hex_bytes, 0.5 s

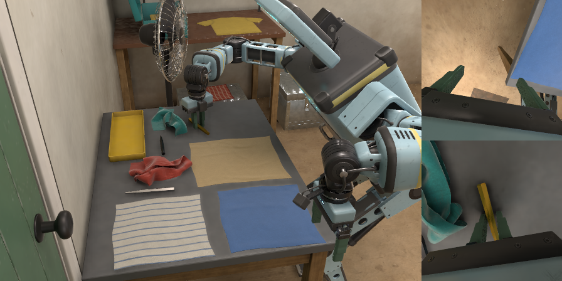R -62 780 1372, 1 100 1, 84 -2 54, 20. L 251 678 669, 0 100 0, -17 0 99, 110. Base. Camera 1554, -1 53 85, 100 2 0

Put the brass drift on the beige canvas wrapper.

7E77FC6ED7FE7FE81BE30800800800800800800000800800800
